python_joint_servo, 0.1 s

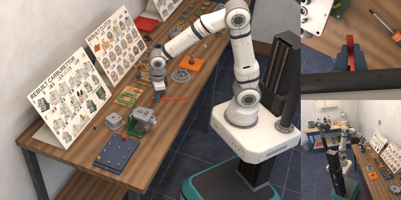R joints 30 10 122 0 48 -14, 414 -202 980, 0 0 -100, -28 -96 0, 11. Torso joints 464. Base. Camera 1066 941 2119, -36 -66 -66, -88 47 0
arm.servo_j([0.521, 0.173, 2.128, 0.002, 0.838, -0.236])
arm.gripper.move(0.011)
torso.move(0.464)
base.move(0.000, 0.000, 0.000)

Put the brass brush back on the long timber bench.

arm.servo_j([0.567, 0.195, 2.253, -0.011, 0.690, -0.481])
arm.gripper.move(0.000)
